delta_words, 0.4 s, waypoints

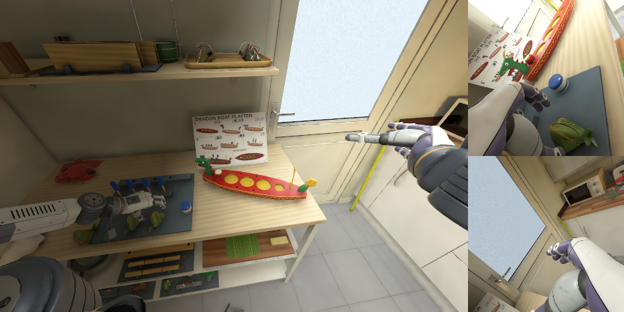R 299 184 316, -29 33 90, 95 -1 31, 96, tips 15 -12 123, 21 106 124, 4 106 125, -13 107 122, -28 104 102. L -326 600 401, 6 96 26, -79 20 -58, 64, tips 15 -7 124, 24 -86 126, 6 -87 125, -10 -40 66, -22 -39 60. Base. Head 24 38. Camera 673, 0 62 79, 100 0 0

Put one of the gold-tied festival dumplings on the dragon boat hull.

R right 0 L right 1 down 42 away 6 open 1t500500500i500500500m500501500r500500499l500500500 B500500500
